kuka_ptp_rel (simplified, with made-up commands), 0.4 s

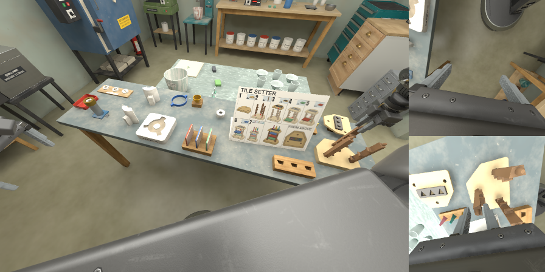R joints -44 110 -5 54 -51 41 19, 323 -819 183, 1 1 -100, -85 53 -1, 30. L joints 147 55 -132 132 -76 27 -132, 380 380 345, 0 0 -100, -94 35 0, 110. Torso joints 805. Base. Camera 121 -19 671, 56 -15 -81, -25 -97 0

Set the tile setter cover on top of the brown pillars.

R: PTP_REL {A1 6.96, A2 2.79, A3 -4.53, A4 -0.60, A5 -5.17, A6 2.75, A7 -3.29}
L: PTP_REL {A1 -0.02, A2 -0.11, A3 0.06, A4 0.03, A5 0.04, A6 0.04, A7 0.13}
